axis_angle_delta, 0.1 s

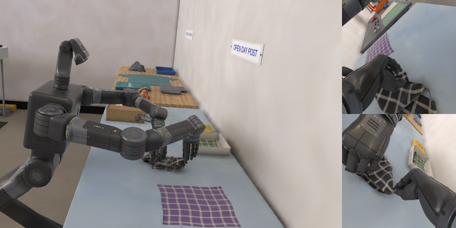R 622 -36 74, 1 0 -100, 11 99 0, 0, tips 12 42 124, 22 51 126, 4 49 125, -13 47 122, -27 49 110. L 474 4 46, 0 -1 -100, -1 100 -1, 24, tips 15 -28 124, 21 -67 125, 4 -66 125, -13 -67 122, -28 -69 109. Base. Camera 358 -1380 674, 12 95 -28, 99 -10 10

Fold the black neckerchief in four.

right position: 0.0 0.0 0.0; thumb: 0.5 1.6 -0.6; index: -0.2 -1.1 -0.5; middle: 0.0 -0.5 -0.2; ring: 0.0 0.0 0.0; little: 0.0 0.0 0.0
left position: 0.0 -1.0 -0.6; rotation: -0.28 0.55 -0.79 0.5; gripper: 2.4; thumb: 0.0 0.1 0.0; index: 0.0 0.0 0.0; middle: 0.0 0.0 0.0; ring: 0.0 0.0 0.0; little: 0.0 0.0 0.0
base: 0.0 0.0 0.0
